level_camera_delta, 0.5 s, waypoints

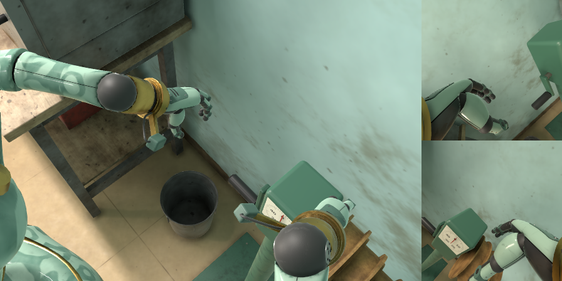R 162 589 177, 0 100 0, 75 0 66, 81, tips 13 -10 103, 18 89 104, 3 90 105. L -27 646 396, 12 99 -3, -75 8 -65, 46, tips 13 -10 105, 18 -68 106, 4 -69 105. Camera 1835, 1 87 49, 100 -1 0

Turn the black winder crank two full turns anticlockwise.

R500500499500500500500 L555610475496502479494t499497499i500502500m500503500
